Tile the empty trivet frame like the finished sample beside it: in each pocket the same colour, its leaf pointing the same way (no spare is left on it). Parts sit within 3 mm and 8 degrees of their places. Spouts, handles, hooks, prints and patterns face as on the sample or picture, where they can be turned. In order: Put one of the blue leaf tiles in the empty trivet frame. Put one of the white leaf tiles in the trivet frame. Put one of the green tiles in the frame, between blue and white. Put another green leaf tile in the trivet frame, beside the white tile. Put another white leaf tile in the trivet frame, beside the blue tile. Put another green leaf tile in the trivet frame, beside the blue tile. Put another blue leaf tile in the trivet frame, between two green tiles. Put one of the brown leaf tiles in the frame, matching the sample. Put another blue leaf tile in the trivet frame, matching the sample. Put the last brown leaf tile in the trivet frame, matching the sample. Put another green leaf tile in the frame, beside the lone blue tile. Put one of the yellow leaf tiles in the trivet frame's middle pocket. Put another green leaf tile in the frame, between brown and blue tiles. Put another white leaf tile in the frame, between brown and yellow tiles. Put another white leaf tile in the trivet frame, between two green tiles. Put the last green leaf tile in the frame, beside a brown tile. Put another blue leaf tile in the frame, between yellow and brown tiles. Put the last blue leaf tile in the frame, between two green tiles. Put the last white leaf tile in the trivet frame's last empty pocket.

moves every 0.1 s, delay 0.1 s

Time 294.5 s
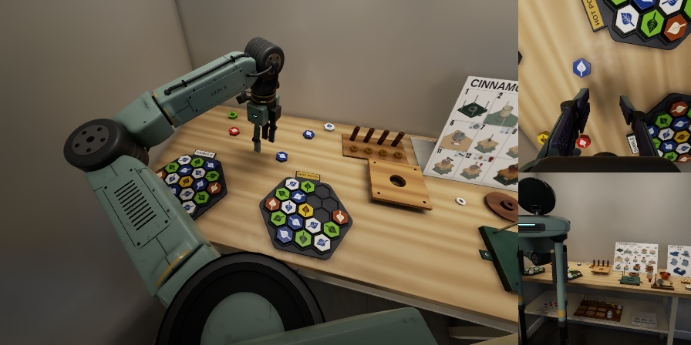C552 R499611373501600499446500416050e434566313 E490552

R462500548501493501500
R462500548501493500500
R462501547501493501500e514497512
R464502546501493501500e519496516
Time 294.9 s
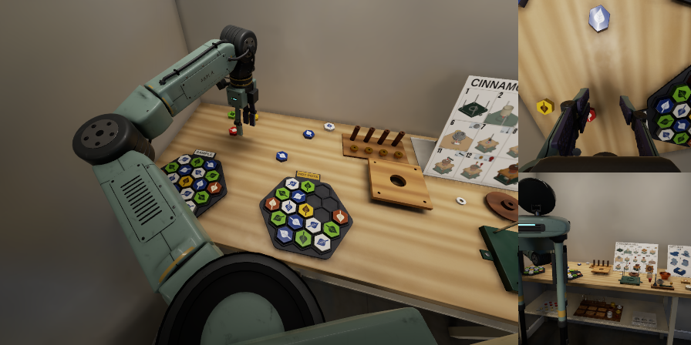C552 R484611392501600499454500411050e439566317 E490552

R470501540501494501500e519497514
R477502531501495500500e517501513
R484502520501496501500e512498508
R491503512e507501504
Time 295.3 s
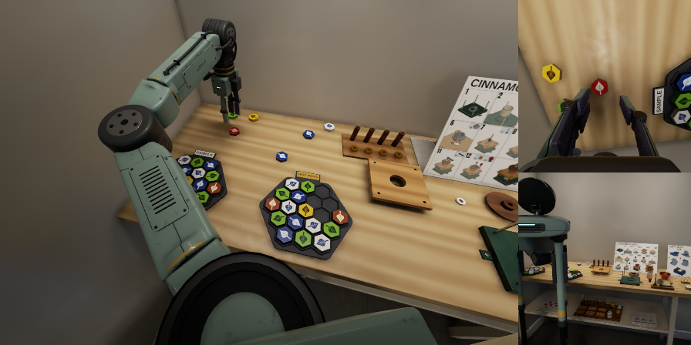C552 R473612406501600499461499408050e445565322 E490552

R497502506501499501500e503499501
Re501501501
hold
hold
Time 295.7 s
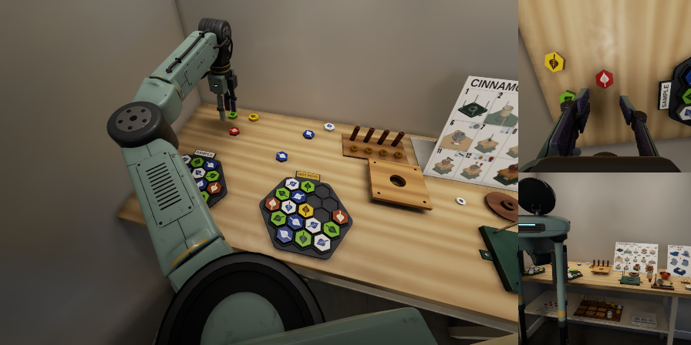C552 R470612409500600500463500407050e447566323 E490552

hold
hold
B502502496
B508510486
